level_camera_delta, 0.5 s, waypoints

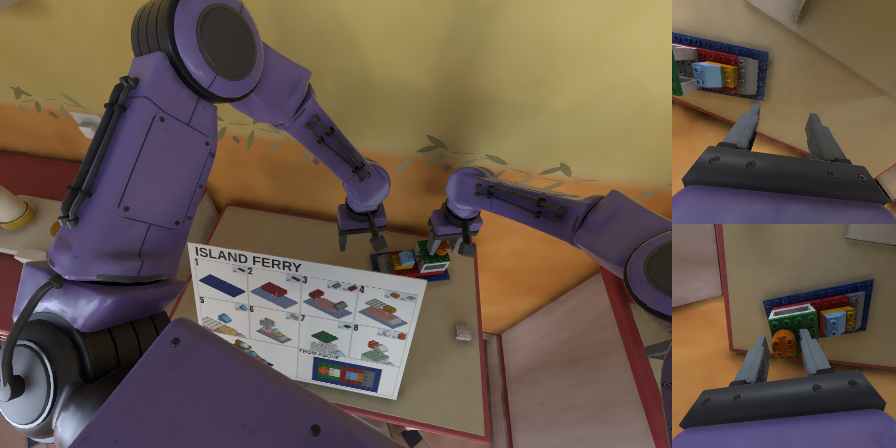R 254 644 379, 1 100 -1, -99 1 -12, 44. L 52 627 380, 0 100 0, -99 0 -12, 65. Base. Camera 738, 0 82 57, 100 0 0

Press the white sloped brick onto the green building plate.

R501480497500501500494 L500499499 B500500500
